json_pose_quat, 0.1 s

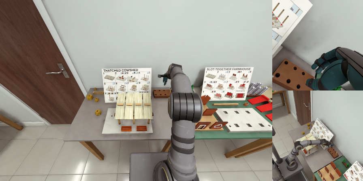R 613 -84 202, 4 1 -100, 98 -21 4, 22, tips 13 22 105, 20 56 106, 5 56 106. Base. Camera 23 157 663, 74 -2 -68, -2 -100 0
{"arm": {"position": [0.613, -0.084, 0.202], "rotation": [0.010, 0.776, 0.630, 0.021], "gripper": 0.022, "thumb": [0.013, 0.022, 0.105], "index": [0.020, 0.056, 0.106], "middle": [0.005, 0.056, 0.106]}, "base": [0.000, 0.000, 0.000]}

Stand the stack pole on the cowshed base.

{"arm": {"position": [0.650, -0.149, 0.183], "rotation": [0.005, 0.787, 0.616, 0.007], "thumb": [0.013, 0.022, 0.104]}}
